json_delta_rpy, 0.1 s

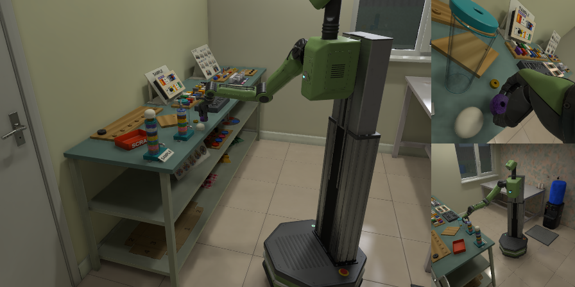R 512 -534 50, -1 1 -100, 21 -98 -1, 42, tips 15 17 124, 24 74 125, 7 74 125, -10 42 56. Base. Camera 715 1330 741, -13 -90 -42, -99 15 -2

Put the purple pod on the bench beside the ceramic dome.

{"arm": {"position": {"x": -0.2, "y": 0.1, "z": -9.0}, "rotation": {"roll": -0.1, "pitch": -0.1, "yaw": 1.2}, "grip": 0.29}}
